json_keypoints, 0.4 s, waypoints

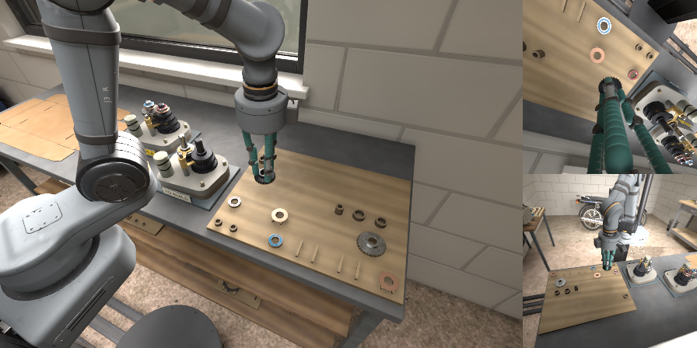R 418 -246 134, 0 0 -100, -96 28 0, 28. Base. Camera 26 -444 557, 63 33 -70, 43 -90 -4
{"arm": {"points": [418.7, -246.0, 253.7, 441.2, -252.8, 133.6, 395.3, -239.6, 133.7]}, "base": [0.0, 0.0, 0.000]}

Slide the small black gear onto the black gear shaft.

{"arm": {"points": [437.4, -109.1, 301.1, 455.0, -113.7, 180.9, 417.9, -103.0, 181.3]}, "base": [0.0, 0.1, 0.000]}
